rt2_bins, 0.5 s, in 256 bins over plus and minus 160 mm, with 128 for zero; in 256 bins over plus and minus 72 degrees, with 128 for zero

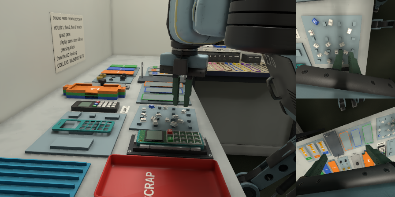R 409 -139 322, 0 0 -100, 0 100 0, 110. L 397 199 60, 0 1 -100, -98 20 0, 17. Base. Camera 399 785 250, 14 -94 -31, -99 -15 2

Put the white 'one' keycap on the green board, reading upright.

0 128 128 128 128 128 128 0 121 90 112 127 128 116 216 128 128 128
